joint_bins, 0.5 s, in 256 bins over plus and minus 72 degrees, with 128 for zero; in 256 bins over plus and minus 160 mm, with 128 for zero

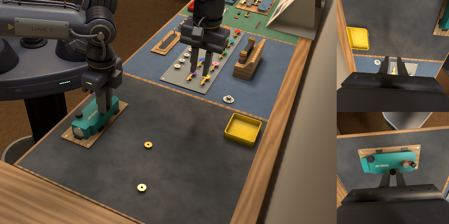R joints -13 68 55 79 -63 82 -144, 430 126 57, 1 0 -100, -68 73 0, 17. L joints 12 19 -2 87 -20 70 -56, 459 375 138, 0 0 -100, -74 -67 0, 23. Torso joints 476. Base. Camera 1118 -32 643, -68 34 -65, 39 92 7

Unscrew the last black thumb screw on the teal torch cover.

128 128 128 128 128 128 127 62 128 128 128 128 128 128 128 53 128 128 128 128
